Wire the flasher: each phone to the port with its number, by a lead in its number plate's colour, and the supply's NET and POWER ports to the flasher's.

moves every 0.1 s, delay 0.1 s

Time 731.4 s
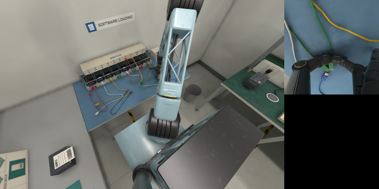C558 R539704435500600507495493600000t500487658i530622660m500508661r470620661e537535373

R500475500i500497503r500495504
R500477500t500504498i500494505m500493496r500494504
R500486500i500496503m500492496r500493505
R500495500t500505497i500497502m500492495r500492505
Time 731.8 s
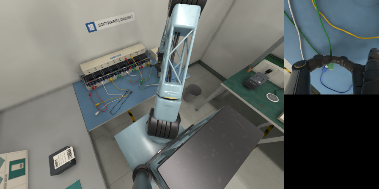C558 R539695435500600508495492600000t500487658i530616665m500507661r470614666e536529368

Ri500499501m500491495r500493504
Rt500506496m500490494r500493504
R499498498i500500499r500494504
R493491492t500507496i500499501m500489493r500494503
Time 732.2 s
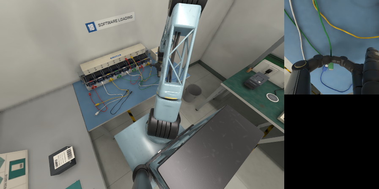C558 R539695435500600507495493600000t500487658i530612668m500507661r470605671e536528367

R485482483i500498501m500488493r500493504
R476472473i500499500r500494503
R471466468r500495503
R467465466t500509495m500486491
